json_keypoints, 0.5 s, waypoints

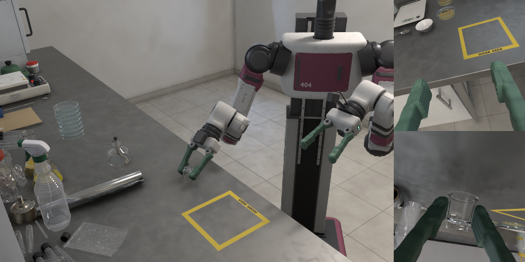R 477 -397 938, 68 -41 -60, 52 86 0, 29. L 505 -33 1054, 62 -61 -49, -70 -71 0, 76. Camera 1416 -149 1597, -86 -19 -47, -19 98 -6
{"right": {"points": [394.6, -347.4, 1010.0, 464.0, -417.9, 937.9, 489.4, -376.0, 937.9]}, "left": {"points": [430.3, 40.1, 1112.6, 471.4, -67.6, 1054.3, 538.7, 0.7, 1054.2]}}

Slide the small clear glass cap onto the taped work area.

{"right": {"points": [492.3, -248.7, 1029.4, 587.8, -261.2, 957.2, 588.4, -241.3, 957.2]}, "left": {"points": [430.4, 40.2, 1112.5, 471.5, -67.6, 1054.2, 538.7, 0.8, 1054.1]}}
